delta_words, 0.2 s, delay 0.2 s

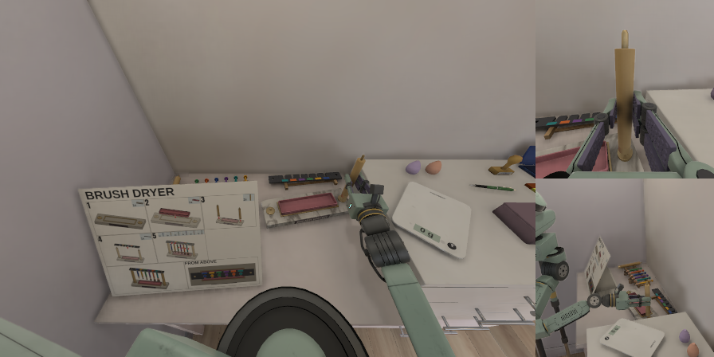R 283 420 415, 8 11 99, 100 0 -8, 22. Base. Camera 563, 0 71 71, 100 0 0

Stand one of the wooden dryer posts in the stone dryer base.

R right 1 down 12 away 7 tipaway 0 close 9 B500500500
